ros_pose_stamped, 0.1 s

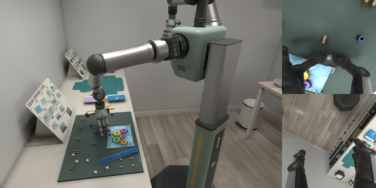R 557 -404 488, 0 0 -100, 0 100 0, 126, tips 0 -75 145, 23 74 147, 0 74 147, -23 74 147. L 383 457 19, -6 3 -100, 94 -33 -7, 19, tips 0 19 129, 23 -102 129, 0 -17 131, -23 -102 130. Base. Camera -521 987 744, 65 -63 -42, -69 -72 1
right_pose: {position: {x: 0.5567, y: -0.4041, z: 0.4875}, orientation: {x: 0.000, y: -1.000, z: 0.000, w: 0.001}}
right_gripper: {position: 0.1261}
right_thumb: {thumb_x: 0.0000, thumb_y: -0.0753, thumb_z: 0.1451}
right_index: {index_x: 0.0230, index_y: 0.0736, index_z: 0.1467}
right_middle: {middle_x: 0.0000, middle_y: 0.0736, middle_z: 0.1467}
right_ring: {ring_x: -0.0230, ring_y: 0.0736, ring_z: 0.1467}
left_pose: {position: {x: 0.3831, y: 0.4569, z: 0.0195}, orientation: {x: -0.816, y: -0.577, z: 0.016, w: 0.031}}
left_gripper: {position: 0.0189}
left_thumb: {thumb_x: 0.0000, thumb_y: 0.0194, thumb_z: 0.1290}
left_index: {index_x: 0.0230, index_y: -0.1024, index_z: 0.1291}
left_middle: {middle_x: 0.0000, middle_y: -0.0172, middle_z: 0.1309}
left_ring: {ring_x: -0.0230, ring_y: -0.1019, ring_z: 0.1299}
base: {forward: 0.0000, left: 0.0000, turn_left: 0.000}

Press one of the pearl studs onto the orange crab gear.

right_pose: {position: {x: 0.5571, y: -0.4040, z: 0.4874}, orientation: {x: 0.000, y: -1.000, z: -0.001, w: 0.001}}
left_pose: {position: {x: 0.3823, y: 0.4568, z: 0.0127}, orientation: {x: -0.819, y: -0.573, z: 0.017, w: 0.031}}
left_gripper: {position: 0.0114}
left_thumb: {thumb_x: 0.0000, thumb_y: 0.0169, thumb_z: 0.1290}
left_index: {index_x: 0.0230, index_y: -0.1021, index_z: 0.1296}
left_middle: {middle_x: 0.0000, middle_y: -0.0123, middle_z: 0.1309}
left_ring: {ring_x: -0.0230, ring_y: -0.1028, ring_z: 0.1294}
base: {forward: -0.0001, left: 0.0001, turn_left: 0.000}
